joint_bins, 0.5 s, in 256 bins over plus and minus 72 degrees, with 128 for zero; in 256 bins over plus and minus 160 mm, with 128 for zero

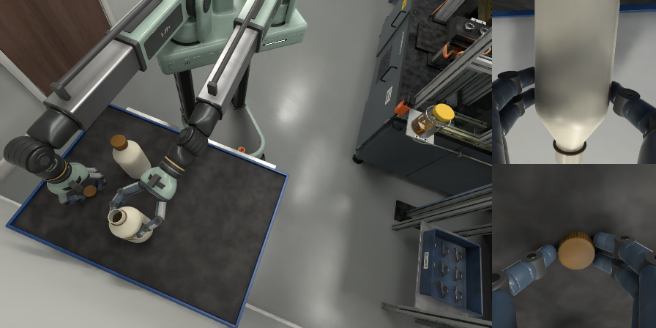R joints 46 92 205 0 -91 -164, 486 -619 976, 0 0 -100, -46 89 0, 36, tips 0 -26 145, 12 27 146, -12 27 146. L joints -44 86 257 50 -20 -143, 648 -507 1083, 47 -83 -29, 87 49 0, 63, tips 0 39 145, 12 -41 147, -12 -42 147. Torso joints 693. Camera 840 -351 1705, -34 24 -91, 40 91 10

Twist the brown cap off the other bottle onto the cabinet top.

128 138 131 128 118 128 112 128 129 129 128 126 129 128 126 129 128 127 135 131 128 125 98 128 128 128 128 128 128 128 128 128 128
